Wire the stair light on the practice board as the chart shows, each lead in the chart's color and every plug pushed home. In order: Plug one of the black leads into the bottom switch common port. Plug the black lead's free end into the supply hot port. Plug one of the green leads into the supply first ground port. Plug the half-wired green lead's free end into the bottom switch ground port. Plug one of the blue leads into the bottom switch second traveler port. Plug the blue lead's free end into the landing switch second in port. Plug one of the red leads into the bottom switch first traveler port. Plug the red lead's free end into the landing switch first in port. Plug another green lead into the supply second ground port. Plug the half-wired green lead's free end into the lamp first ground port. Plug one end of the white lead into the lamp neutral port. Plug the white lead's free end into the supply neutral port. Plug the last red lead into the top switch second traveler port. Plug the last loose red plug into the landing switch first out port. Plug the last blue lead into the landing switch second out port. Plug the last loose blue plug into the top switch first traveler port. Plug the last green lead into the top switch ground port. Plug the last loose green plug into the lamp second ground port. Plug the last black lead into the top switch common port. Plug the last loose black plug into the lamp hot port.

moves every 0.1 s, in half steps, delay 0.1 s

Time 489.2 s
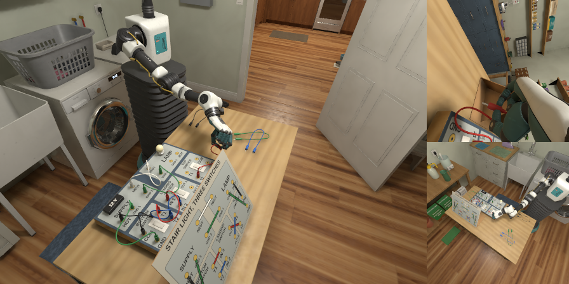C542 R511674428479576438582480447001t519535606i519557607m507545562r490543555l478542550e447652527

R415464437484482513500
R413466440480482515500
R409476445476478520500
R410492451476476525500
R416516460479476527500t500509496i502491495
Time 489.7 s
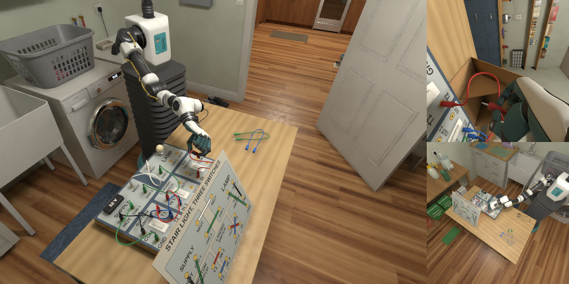C542 R488666409482561423592484465001t518535606i519557607m507545562r490543555l478542550e432659518

R428538470483478525500t500508497i502492496
R452556484489484519500
R475562495495490514500t500508496
R490552500
R496534502
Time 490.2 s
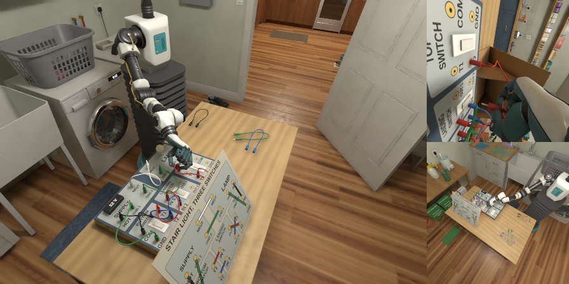C542 R473677401486547413599499483001t518534606i520557608m507545562r490543555l478542550e419665515

R499516504499500502500
hold
hold
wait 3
R498494503
hold
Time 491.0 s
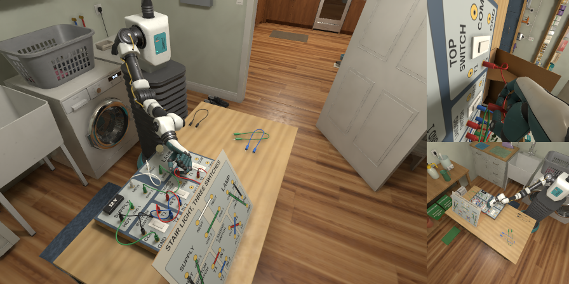C542 R472683401485547413599500483001t518534606i520557608m507545562r490543555l478542550e418666515

R498494503
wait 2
R502514501498500489500
R503532499496502481500
R500534500497502486500t501509495i500491495
R501522503
